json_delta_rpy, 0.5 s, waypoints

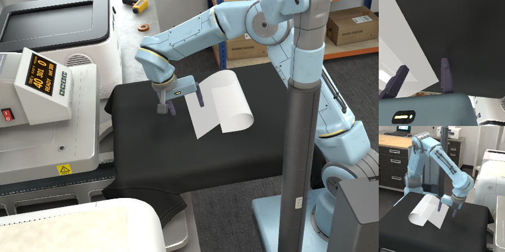R 391 384 33, 0 -17 -99, -1 99 -17, 72. Camera -650 412 848, 76 -5 -65, -13 -99 -9

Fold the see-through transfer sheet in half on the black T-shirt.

{"arm": {"position": {"x": -2.6, "y": -0.1, "z": 38.2}, "rotation": {"roll": 10.2, "pitch": 0.2, "yaw": 4.3}, "grip": 1.00}}
